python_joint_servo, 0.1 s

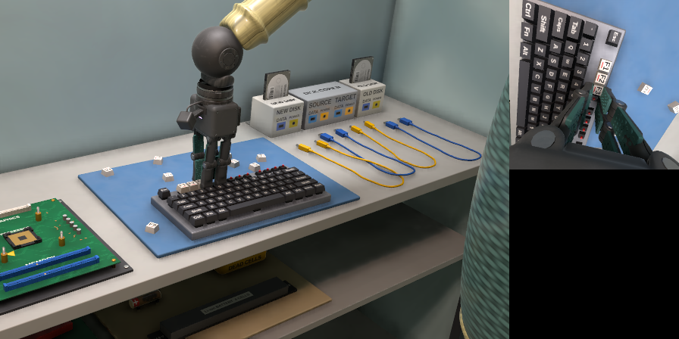R joints 118 12 50 104 -66 -54 -5, 678 72 50, 0 0 -100, 98 -20 0, 15. Torso joints 584. Base. Camera -138 889 616, 59 -68 -43, -73 -68 8
arm.servo_j([2.063, 0.204, 0.868, 1.810, -1.145, -0.934, -0.080])
arm.gripper.move(0.015)
torso.move(0.584)
base.move(0.000, 0.000, 0.000)

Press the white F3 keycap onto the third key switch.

arm.servo_j([2.064, 0.202, 0.867, 1.809, -1.144, -0.936, -0.081])
arm.gripper.move(0.008)
